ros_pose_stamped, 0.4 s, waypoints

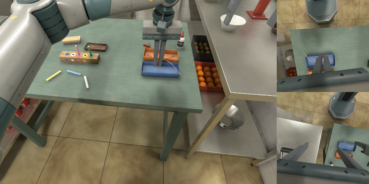R 645 -326 287, 0 0 -100, 0 100 0, 128. L 635 -48 111, -1 0 -100, -4 100 0, 6. Camera 133 2 519, 64 4 -77, 6 -100 0
right_pose: {position: {x: 0.6452, y: -0.3263, z: 0.2872}, orientation: {x: 0.000, y: -1.000, z: -0.001, w: 0.001}}
right_gripper: {position: 0.1280}
left_pose: {position: {x: 0.6345, y: -0.0479, z: 0.1113}, orientation: {x: 0.018, y: -1.000, z: 0.000, w: 0.003}}
left_gripper: {position: 0.0062}

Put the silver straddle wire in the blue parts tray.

right_pose: {position: {x: 0.6454, y: -0.3264, z: 0.2870}, orientation: {x: 0.000, y: -1.000, z: 0.000, w: 0.001}}
left_pose: {position: {x: 0.6894, y: -0.0259, z: 0.1168}, orientation: {x: 0.066, y: -0.998, z: 0.000, w: 0.000}}
left_gripper: {position: 0.0064}
